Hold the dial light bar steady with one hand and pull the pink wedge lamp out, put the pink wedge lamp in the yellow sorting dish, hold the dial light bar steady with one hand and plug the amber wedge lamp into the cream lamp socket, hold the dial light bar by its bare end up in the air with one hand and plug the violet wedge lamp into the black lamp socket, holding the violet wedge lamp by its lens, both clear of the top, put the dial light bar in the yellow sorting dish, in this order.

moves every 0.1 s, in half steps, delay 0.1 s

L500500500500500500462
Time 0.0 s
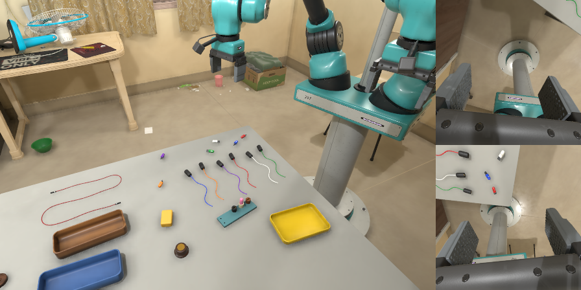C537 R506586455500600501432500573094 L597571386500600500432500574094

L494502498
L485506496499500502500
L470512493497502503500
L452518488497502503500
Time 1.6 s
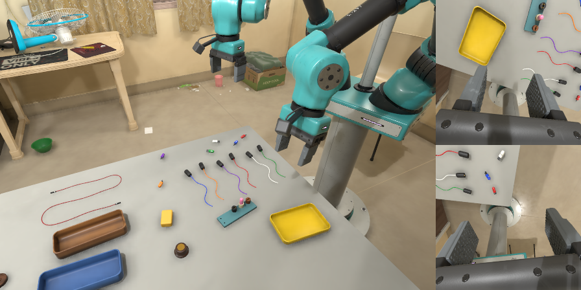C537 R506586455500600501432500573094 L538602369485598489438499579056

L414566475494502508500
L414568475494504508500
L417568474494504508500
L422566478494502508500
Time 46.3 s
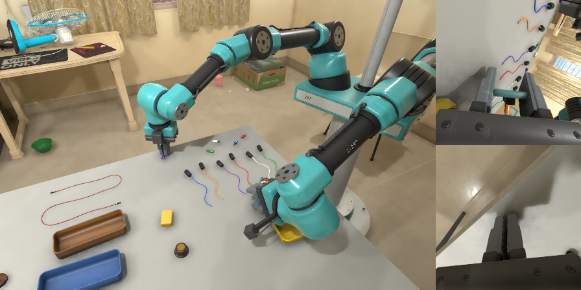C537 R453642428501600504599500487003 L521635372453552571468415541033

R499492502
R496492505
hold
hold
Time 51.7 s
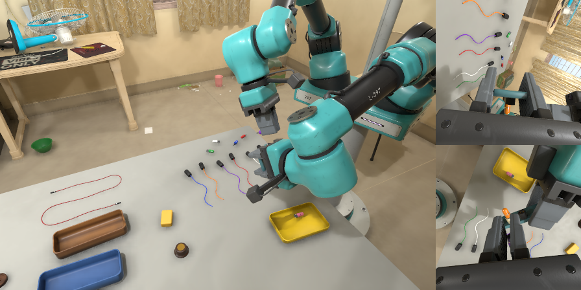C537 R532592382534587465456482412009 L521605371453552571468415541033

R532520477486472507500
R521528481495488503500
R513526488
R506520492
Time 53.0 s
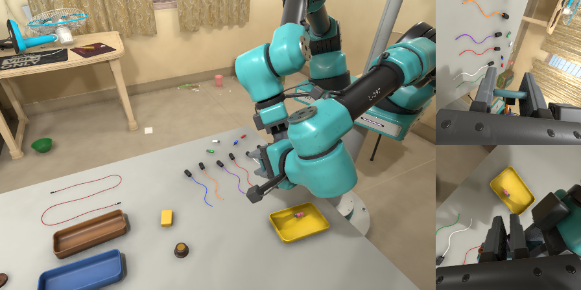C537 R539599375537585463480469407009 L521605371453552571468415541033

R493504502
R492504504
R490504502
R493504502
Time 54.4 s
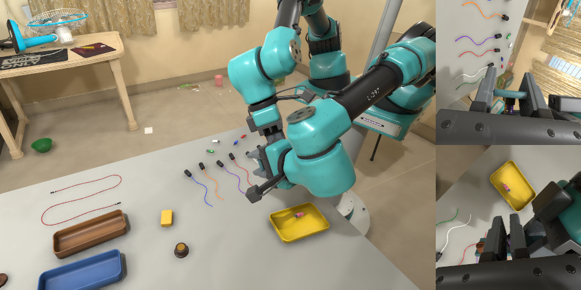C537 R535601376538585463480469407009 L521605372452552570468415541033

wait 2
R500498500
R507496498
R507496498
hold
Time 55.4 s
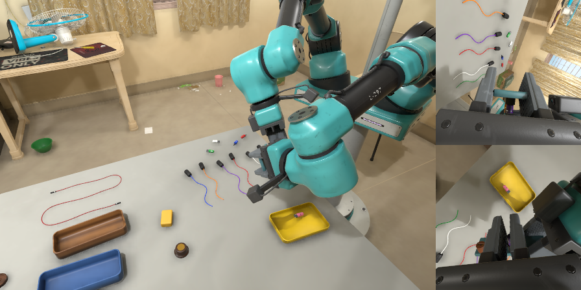C537 R536600375537585464480469407009 L521605371453552571468415541038

hold
hold
L500498497499496502500
L499496492496488505500
L500492487491474514500
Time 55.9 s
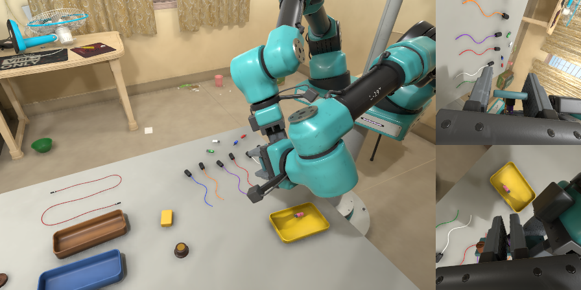C537 R537600375537585464480469407009 L521605371451552570468415541042

L504490485486460520500
L509490484483454523500
L509490484481452523500
L506492487483456520500
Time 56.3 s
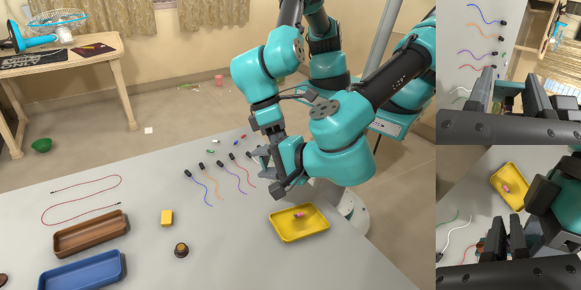C537 R537600375537585464480469407009 L522603368429549550469414541042

L506492490487466515500
L505498494494482508500
hold
L500500500
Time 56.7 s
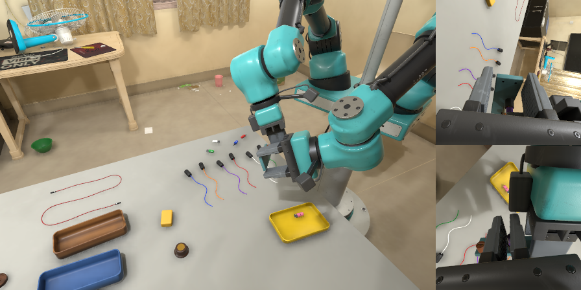C537 R537600375537585464480469407009 L523602366414544525468414541042

hold
L500500500500500500460
L500500500500500500460
L500500500500500500460
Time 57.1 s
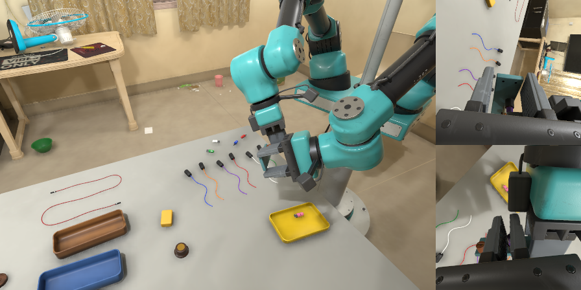C537 R537600375537585464480469407009 L523602366414544525468414541035

hold
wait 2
R500500500500500500510
R500500500500500500504
hold
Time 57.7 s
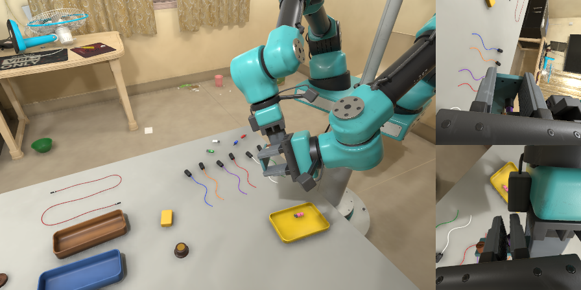C537 R537600375537585464480469407012 L523602366414544525468414541033

hold
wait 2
R500494500
R500488503
R498474509
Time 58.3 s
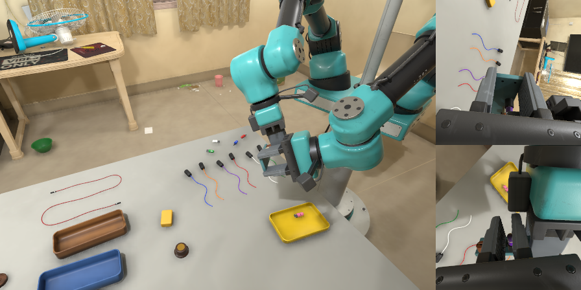C537 R536600375537585464480469407013 L523602366414544525468414541033

R491462516
R481446526 L501502498497502497500
R468434538 L504506495495504493500
R455426553 L509512492492510485500
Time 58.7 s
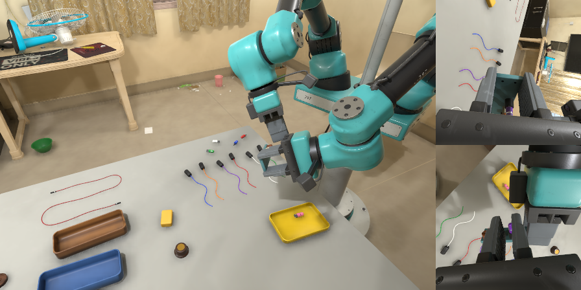C537 R534592379537585463480469407013 L523602366414545525468415542033

R443424564 L514520486487516476500
R435432571 L518530481480522465500
R432440571 L522538480477528457500
R441454560 L525542477473530454500
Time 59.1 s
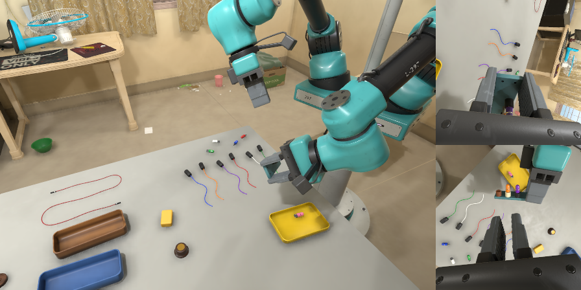C537 R523576392537585463480469407013 L526606363427562529460426554033

R458468546 L528544474472530453500
R478484526 L526548475473528451500
R491494511 L528548476473528451500
R496500502 L528552476472530453500
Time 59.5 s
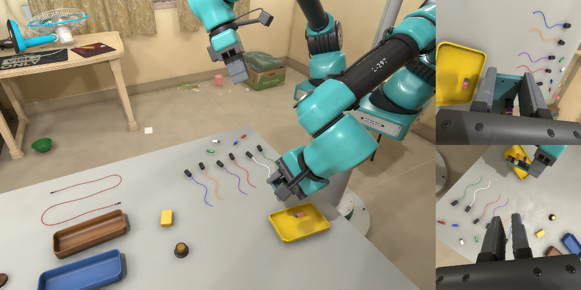C537 R513568403537585463480469407013 L532616357460588528453455576033

L526552475473530454500
L525554477477528457500
L522552480478526461500
L514548486482520472500
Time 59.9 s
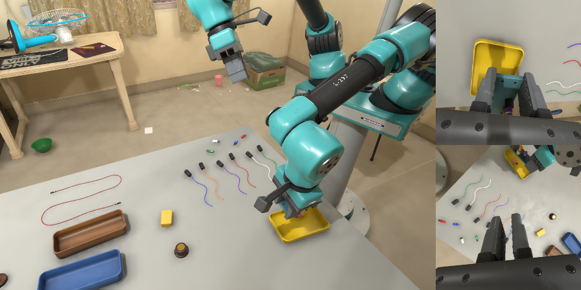C537 R512568403537585463480469407013 L538627352498599515462486591033

L509540492489512482500
L505530497495506490500
L501518498
L500508500
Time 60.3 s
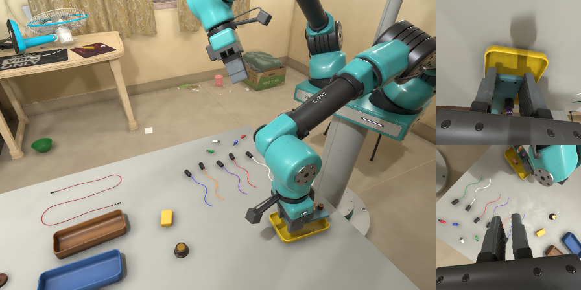C537 R512568403537585464480469407013 L541636350514599505470499595033

hold
hold
hold
L497504500
L494508500
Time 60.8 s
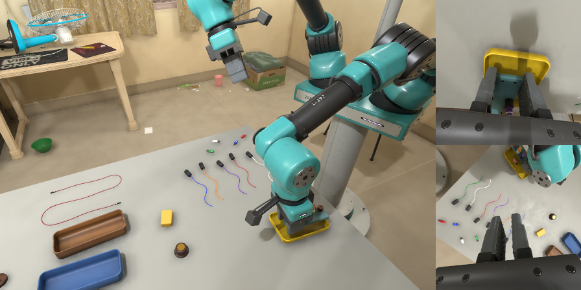C537 R512568403537585464480469407013 L541637350514599505470500595033

L493508499499500502500
L493508499
L497510500
L500510500
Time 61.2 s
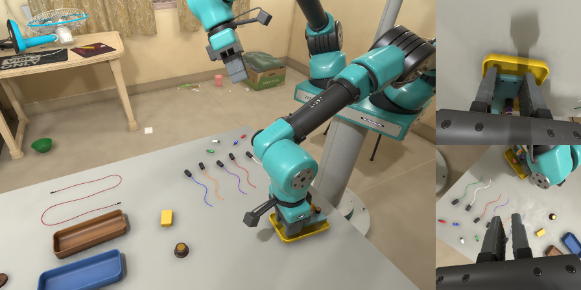C537 R512568403537585464480469407013 L540638350513599504470500595033

L500510500
L500510500
L500510500
L500510500
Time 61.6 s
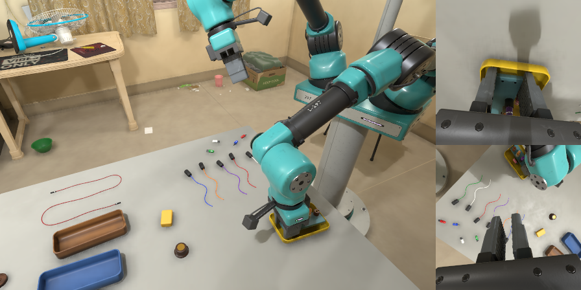C537 R512568403537585463480469407013 L540641350513599504470500595033

L500510500
L500508500
L500500500
hold
hold
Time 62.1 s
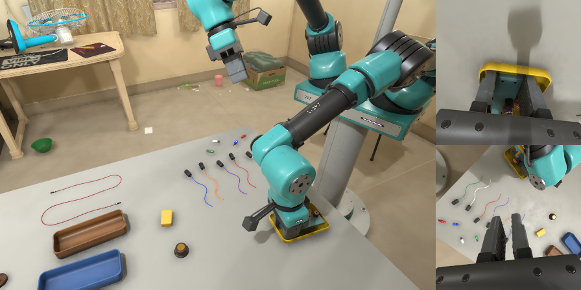C537 R512568403537585464480469407013 L539642350513599504470500595033

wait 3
L500500500500500500510
L500500500500500500505
hold
hold
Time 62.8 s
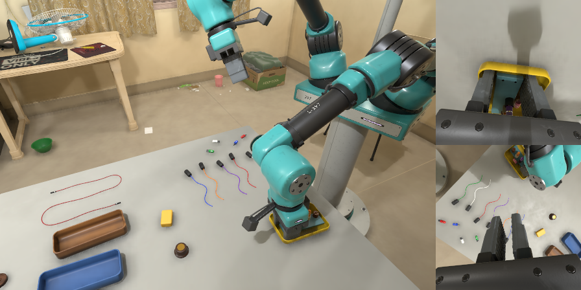C537 R512568403537585463480469407013 L539642350513599504470500595038

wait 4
L501494498
L501482498
L500474500
L499470502
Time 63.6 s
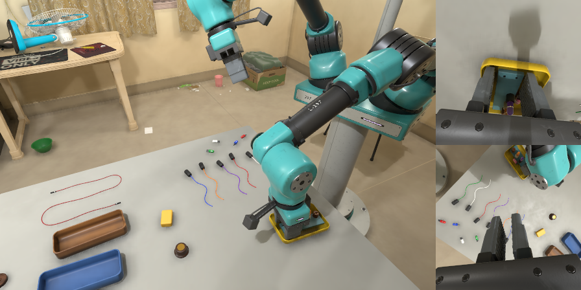C537 R512568403537585464480469407013 L540639350513599504470500595038

L500476500
L500488500
hold
hold
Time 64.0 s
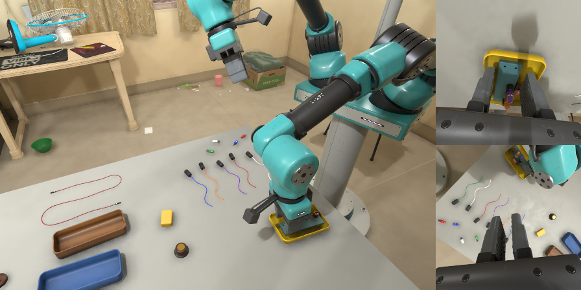C537 R512568403537585464480469407013 L540635350513599504470500595038

hold
R500500500500500500540 L504488498498500499532
R500500500500500500540 L510474495
R500500500500500500540 L518454491500500500500
R500500500500500500540 L526438488
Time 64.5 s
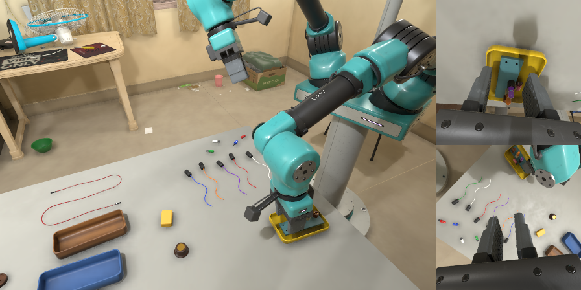C537 R512568403537585463480469407024 L540632349514599504470501595049

R500500500500500500537 L530420483
R500500500 L531418485
L531420485
L527430486
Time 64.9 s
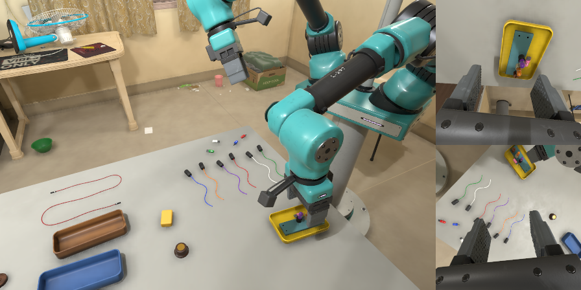C537 R512568403538585464480469407060 L547617346514599504470500595070

L519450490
L514466493
L507486498
hold
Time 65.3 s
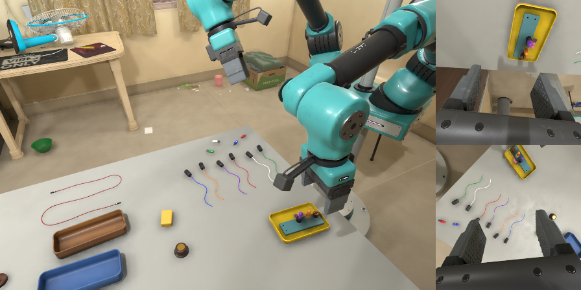C537 R512568403538585463480469407070 L551605344514599504470500595070

hold
hold
hold
hold
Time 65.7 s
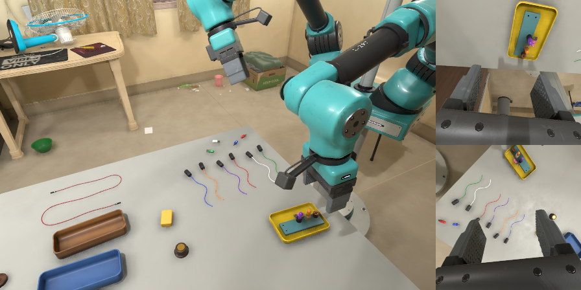C537 R513568403538585464480469407070 L552604344514599504470500595070

hold
hold
hold
hold
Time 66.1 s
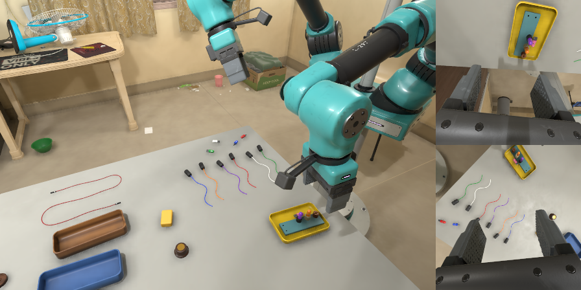C537 R513568403538585464480469407070 L552604344514599504470500595070

done
